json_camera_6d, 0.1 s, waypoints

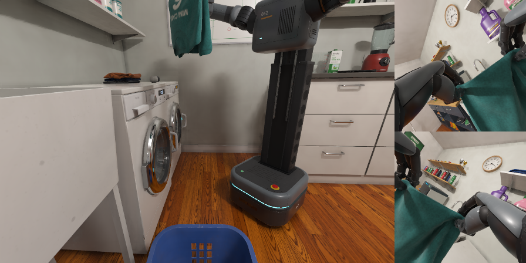R -79 -530 637, -41 87 -26, -57 -47 -67, 2, tips 19 41 122, 25 60 125, 6 60 125, -13 53 121. L 23 -495 517, -59 80 -6, 61 50 61, 0, tips 16 -43 121, 25 -59 125, 6 -60 125, -13 -52 121. Base. Camera 884, -2 -95 -31
{"right": {"position": [-0.079, -0.530, 0.637], "rotation": [0.712, 0.130, -0.690, -0.566, -0.474, -0.674], "gripper": 0.002, "thumb": [0.019, 0.041, 0.122], "index": [0.025, 0.060, 0.125], "middle": [0.006, 0.060, 0.125], "ring": [-0.013, 0.053, 0.121]}, "left": {"position": [0.023, -0.495, 0.517], "rotation": [-0.524, -0.327, 0.786, 0.613, 0.496, 0.615], "gripper": 0.000, "thumb": [0.016, -0.043, 0.121], "index": [0.025, -0.059, 0.125], "middle": [0.006, -0.060, 0.125], "ring": [-0.013, -0.052, 0.121]}, "base": [0.000, 0.000, 0.000]}

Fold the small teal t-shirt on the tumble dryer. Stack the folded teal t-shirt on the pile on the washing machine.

{"right": {"position": [-0.078, -0.532, 0.638], "rotation": [0.715, 0.135, -0.686, -0.566, -0.465, -0.681], "gripper": 0.000, "thumb": [0.021, 0.070, 0.106], "index": [0.023, 0.038, 0.115], "middle": [0.006, 0.049, 0.119], "ring": [-0.013, 0.053, 0.121]}, "left": {"position": [0.025, -0.496, 0.518], "rotation": [-0.523, -0.326, 0.788, 0.615, 0.495, 0.614], "gripper": 0.000, "thumb": [0.022, -0.070, 0.106], "index": [0.023, -0.038, 0.115], "middle": [0.006, -0.047, 0.119], "ring": [-0.013, -0.052, 0.121]}, "base": [0.000, 0.000, -0.018]}
